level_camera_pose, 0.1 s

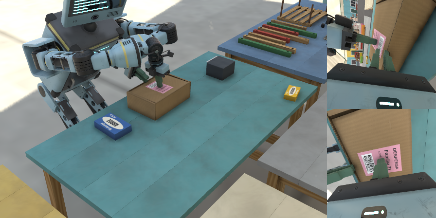R -25 888 1581, 11 99 12, 77 -1 -64, 0. L -95 887 1640, 71 36 -60, -28 93 24, 12. Base. Camera 990, 0 54 84, 100 1 0
R494722645511599512577499436000 L476722660571536440472593524012 B500500500

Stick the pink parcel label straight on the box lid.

R490724649509599513577501436000 L476723660571538440472593525014
